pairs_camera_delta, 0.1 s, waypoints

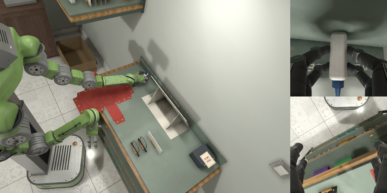R -328 248 1202, -15 57 81, -9 -82 56, 126, tips 18 -74 147, 18 74 147, -18 74 147, -18 -74 147. L -1 -173 1647, 46 -16 87, -74 -61 28, 25, tips 18 20 146, 18 -21 146, -18 -20 146, -18 21 146. Base. Camera 2108, 15 -57 -81

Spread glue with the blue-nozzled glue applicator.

R: position x=+1 y=+0 z=-1 rotation rx=+0.0 ry=+0.1 rz=+0.0 | L: position x=+5 y=-19 z=-28 rotation rx=+0.0 ry=+0.1 rz=-0.1 grip=-14 thumb thumb_x=+0 thumb_y=-12 thumb_z=-5 index index_x=+0 index_y=+19 index_z=-7 middle middle_x=+0 middle_y=+18 middle_z=-7 ring ring_x=+0 ring_y=-18 ring_z=-7 | base forward=+0 left=-1 turn_left=+0.0
